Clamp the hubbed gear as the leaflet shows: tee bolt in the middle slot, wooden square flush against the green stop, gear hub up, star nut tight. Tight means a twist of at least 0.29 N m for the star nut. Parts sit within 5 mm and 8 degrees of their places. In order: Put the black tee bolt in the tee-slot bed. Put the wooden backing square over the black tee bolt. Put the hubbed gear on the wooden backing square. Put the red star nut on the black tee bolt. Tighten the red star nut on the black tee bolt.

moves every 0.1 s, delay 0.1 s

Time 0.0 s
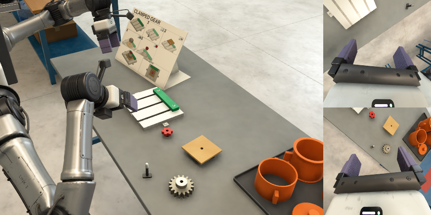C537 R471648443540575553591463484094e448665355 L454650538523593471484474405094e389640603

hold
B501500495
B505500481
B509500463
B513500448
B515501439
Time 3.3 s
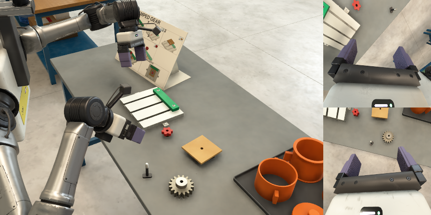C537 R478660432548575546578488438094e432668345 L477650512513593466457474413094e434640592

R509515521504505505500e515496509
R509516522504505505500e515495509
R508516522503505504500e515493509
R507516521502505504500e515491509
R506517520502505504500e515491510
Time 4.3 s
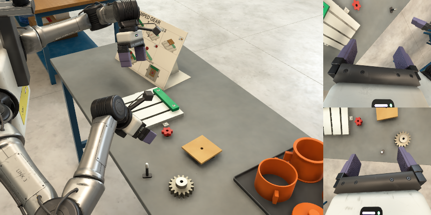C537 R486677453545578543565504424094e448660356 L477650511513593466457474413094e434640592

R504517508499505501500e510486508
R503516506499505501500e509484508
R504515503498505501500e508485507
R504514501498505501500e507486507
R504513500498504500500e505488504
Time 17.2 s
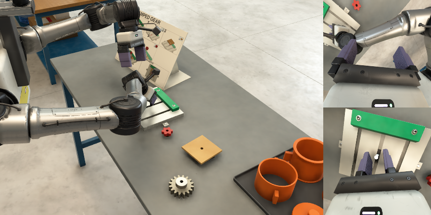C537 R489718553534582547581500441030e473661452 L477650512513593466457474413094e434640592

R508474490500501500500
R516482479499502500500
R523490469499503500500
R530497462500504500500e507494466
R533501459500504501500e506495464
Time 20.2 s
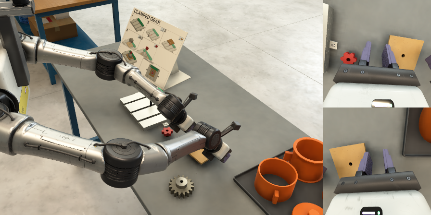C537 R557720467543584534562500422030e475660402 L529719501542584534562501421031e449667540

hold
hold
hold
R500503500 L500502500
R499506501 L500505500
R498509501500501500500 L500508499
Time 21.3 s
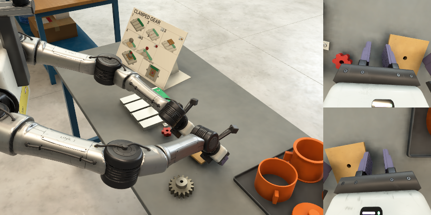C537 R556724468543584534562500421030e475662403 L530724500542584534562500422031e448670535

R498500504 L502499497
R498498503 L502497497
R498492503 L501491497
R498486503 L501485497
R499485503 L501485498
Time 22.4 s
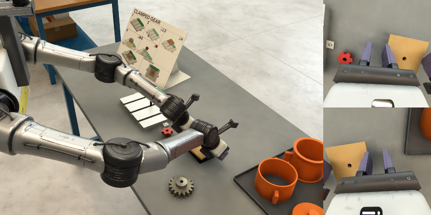C537 R555718468544584533561499421029e475659401 L531718499542584534562501422029e449667535

R495499508 L498498501e500495508
R492498513 L495497507
R486496522500500501500 L489495516499501499500
R480494529500501501500 L483494524499502499500
R474492537501501500500e504489510 L479492533
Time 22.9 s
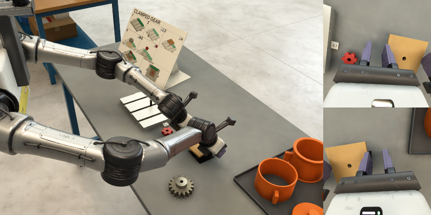C537 R553717472544584532561499421028e475658402 L528717503542584534562501421029e449665542

R470491541501502500500 L476491537499502500500
R469490543 L474490539499502500500
R469491544501501501500 L473490539499502500500
R469491544501501501500 L473491539499502500500
R468490543501502501500 L474491539
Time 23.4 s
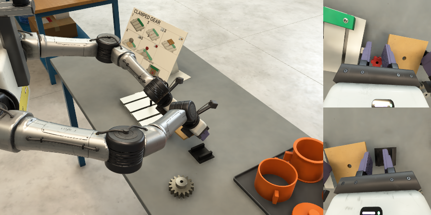C537 R539713491545584531558498419028e477654409 L515713523544584533559500419029e444664571

R468490543 L474491539499502499500e477491546
R469491544501501501500 L474491539499502499500
R469493544501501500500 L474492540499502500500
R468495544501501500500e501496534 L473494540500502500500
R468496543501502501500 L473496539500502500500
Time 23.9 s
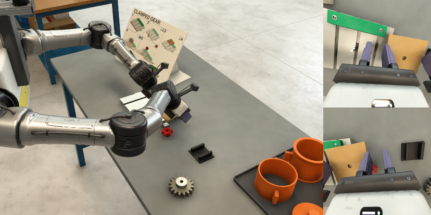C537 R523709512546584529556498417029e479652422 L501709544545584531557500418029e431660595

R468497543 L473498539499502500500
R469500542501501501500 L474499538499502500500
R471501540501501500500 L476501535499502499500
R476503533501501500500 L480503528
R481503525 L485505520499501500500
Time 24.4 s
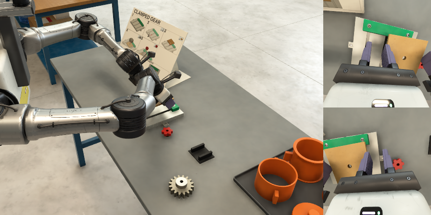C537 R508708532547584528553498415028e477652440 L487708565546584530554500416029e413658613

R488504515501500501500 L492505510
R494503508 L498503503
hold
L501500498
hold
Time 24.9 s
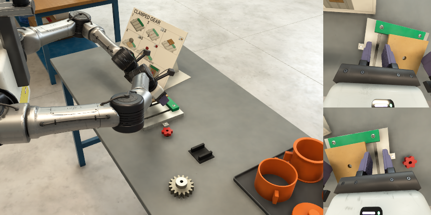C537 R503710539547584527552499415028e476654446 L482710572546584529553500415029e406659617

hold
hold
R497501502501501500500 L502501498499502499500
R496503502501503500500 L502502498499504500500
R495505502 L501504498499503500500
R496505502500501501500 L501504498
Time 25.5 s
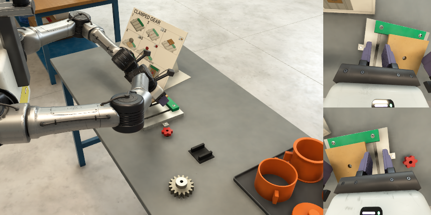C537 R503711538548584526550499414028e476654446 L483711572546584528551500414029e406659618

R497504502 L501504497499501499500e501499499
R498503503 L501503497
hold
hold
hold
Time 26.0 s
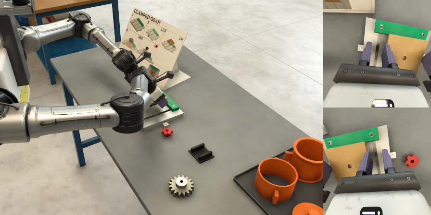C537 R503713538548584525549498413028e475655447 L483713572547584528550500414029e406659617

R498504503 L501504497
R498509503 L501510497
R497516503 L501516497
R497520503 L501519497
R497521503 L501520497
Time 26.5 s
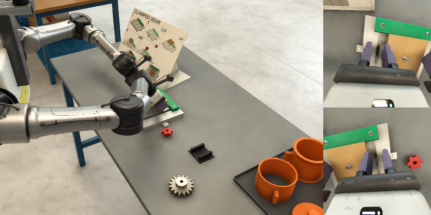C537 R503718538548584525549498413028e475657447 L483718572547584528550500414029e406661617

R498519503e498508505 L501519497
R499514504e498506504 L503513498
R501506504 L504507499
R501502505 L504502499
R500500504 L503501499
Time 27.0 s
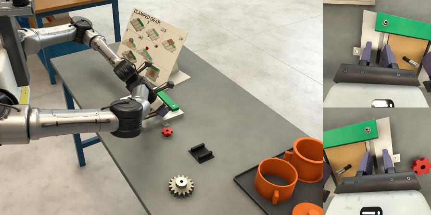C537 R503725538548584525549498413029e474662449 L484725573547584528550500413029e406665616

R500500502 L501500500
R501500500 L500499502
R502500497 L498499504
R504500495 L497499506
R503500495 L497500505
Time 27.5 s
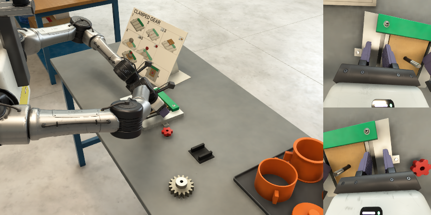C537 R504725538547584526550499413030e474662448 L483725574547584527550500413031e405665616

hold
hold
hold
R500495500500500500533 L500496500
R500490499500500500538 L499490501
R502483495500501500500 L497481504
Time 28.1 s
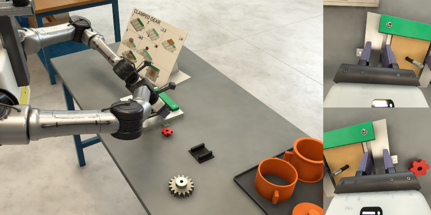C537 R505725537547584526549499413030e475662447 L483725575547584527550499413031e404665617

R503480489 L493475509
R505483476500503500500 L485474517500499501500
R506489463501504500500 L477475526
R508495452501505499500e506492455 L470477533500498501500
R509499446500506499500e504492453 L467477536
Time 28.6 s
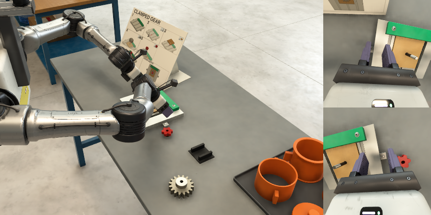C537 R507716527549584525546499411055e477657437 L477713582547584527551500414031e395658623

R509500444500506500500e501495451 L468479537500498501500
R509500444500506500500e498497450 L470481535
R510500444500506499500e496495453 L477485526
R510501444500506499500e493497452 L484490518499499500500
R510500444500506500500e491496454 L492495509
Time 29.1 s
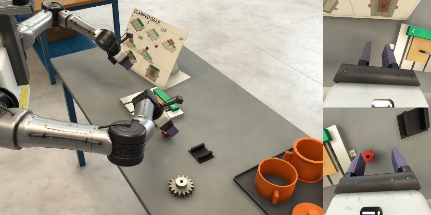C537 R512716498552583520536499407068e478653411 L461702600545585528553500415031e372651630

R510500444500506500500e488496454
R510500444500506499500e485498454
R510499444500506499500e483497456
R509501444500506500500e482497460
R509500445500506500500e480497461
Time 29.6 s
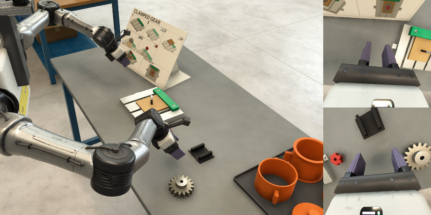C537 R517716468555582514526500403068e471652386 L459701602545585528553499415031e368651631

R509499448500505499500e480496465
R508500454500505499500
R506500466500504500500
R504500479
R502500491500501500500
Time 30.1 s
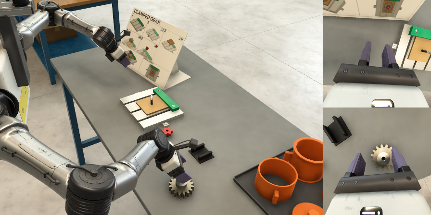C537 R521716443557582510517500401068e461651369 L458701602545585528553499415031e369651631

hold
hold
R500505500500500500495
R501510500500501500484
R501516500
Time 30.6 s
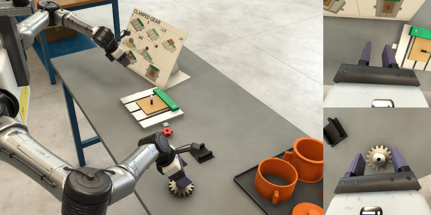C537 R522717440557582509516500401068e460651368 L459701602545585528553499415031e369651631

R501519501
R501516500
R501510500
R500505500
hold
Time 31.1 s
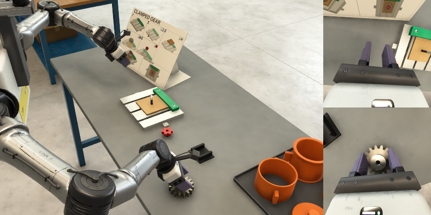C537 R522724440557582509515500401052e461655369 L459701602545585528553499415031e369651631

hold
R500500500500500500477
hold
hold
hold
hold
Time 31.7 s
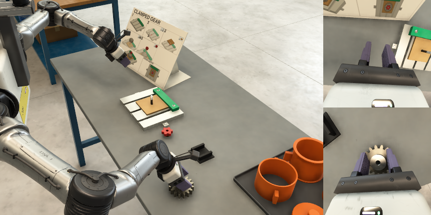C537 R522725440557582509515500401041e461655369 L459701602545585528553499415031e369651631

hold
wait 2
R500496501e501496501
R500491503e502493502
R498485513500498499500e504491504
R496480523500496499500
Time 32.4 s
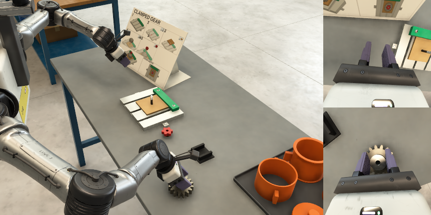C537 R522724441557582509515500401040e461654370 L458701602545585528553499415031e369651631

R492479536500493500500
R489482547500491500500
R488485553500491500500e518496531
R487487554501491500500e518494534
R488487553501490500500e517494536
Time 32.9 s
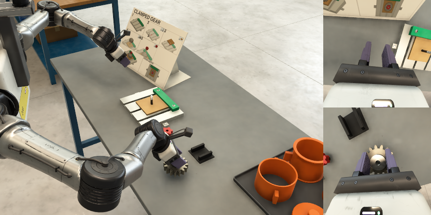C537 R517716461555582515527500404040e468652380 L458701602545585528553499415031e369651631

R488488553500490500500e515497535
R487488553500490500500e514496538
R487487554500490500500e513494541
R487488553500490500500e511496541 Le500499500
R487487552500490500500e509496542
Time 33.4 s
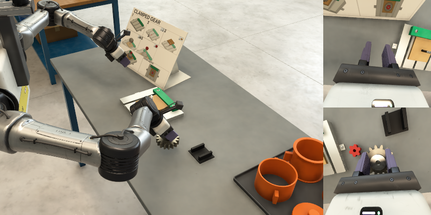C537 R510711489552582525544500410040e476650400 L458701602545585528553499416031e369651631

R487487553500491500500e507495542 Le500497500
R487488553500491500500e505495544
R487486554501490499500e503494544
R487488553500490499500e500498543
R486487553500490500500e499496544
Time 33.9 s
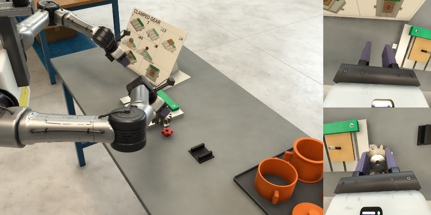C537 R503706518547582534559500419040e479648423 L458701602545585528553500416031e369651631

R487489553500490500500e496495544
R487491553500490500500e494498545
R487493551500491500500e491500545
R489497544501492500500e491502537
R492500534501494500500
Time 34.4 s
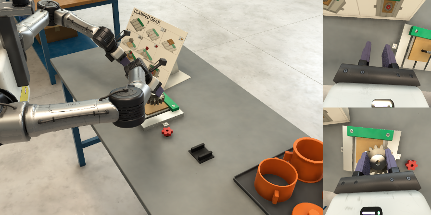C537 R495702546540582541573500431040e476647447 L458701602545585528553499415031e369650631

R495502520500496500500
R498501509
hold
hold
hold
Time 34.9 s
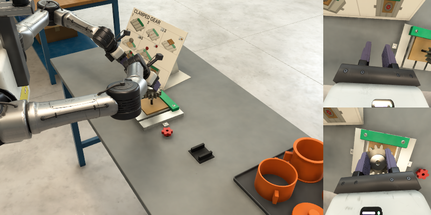C537 R493704557537582544577500436040e473649456 L458701602545585528553499415031e369650631

hold
hold
hold
R501497500
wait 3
R500499501
R500500501
R499502500
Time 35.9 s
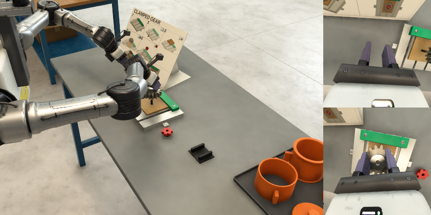C537 R493704557537582544577500436040e473650456 L458701602545585528553499415031e369650631

R499503500
R500504500
R500502500
R500501500
R500500500
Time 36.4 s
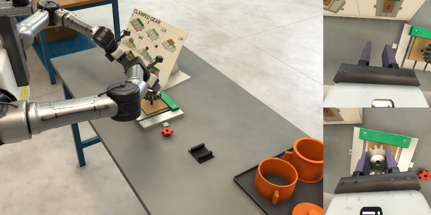C537 R492707557537582544577500436040e473651456 L458701602545585528553499415031e369650631

hold
hold
hold
R500502500
R500507500
R500513500
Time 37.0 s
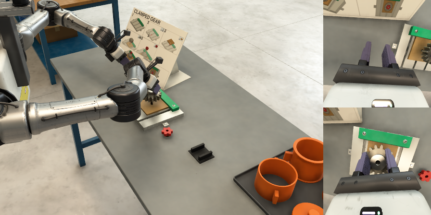C537 R492709557537582544577500436040e473652457 L458701602545585528553499415031e369650631

R501516500
R501516499
R500512500
R500506500
R501505500500499500518
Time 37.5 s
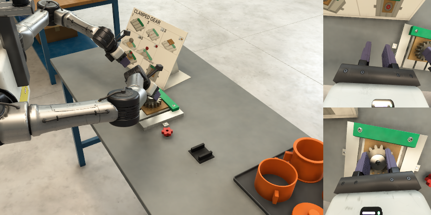C537 R492717557537582544577500436040e472658457 L458701602545585528553499415031e369650631

hold
R501501500
hold
hold
hold
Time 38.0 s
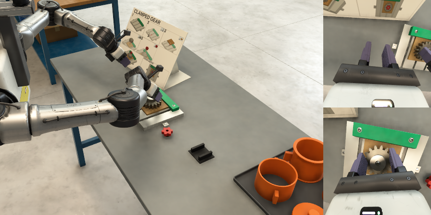C537 R493718557537582545578500437058e472658457 L459701602545585528553499415031e369650631

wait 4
R499500500
hold
hold
hold
R500496499
R500491499
R500483497500501500500
